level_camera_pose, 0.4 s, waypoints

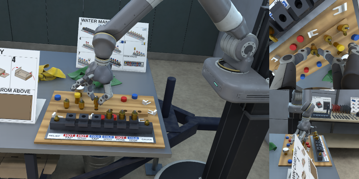R -101 618 981, -9 99 6, -82 -10 56, 19, tips 0 -23 176, 30 113 166, 0 20 178, -30 113 166. Camera 707, 5 49 87, 99 -10 0
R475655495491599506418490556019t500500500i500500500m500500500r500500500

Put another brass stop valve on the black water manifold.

R477640479491599506418489557005t500511496i500487507m500483494r500487507
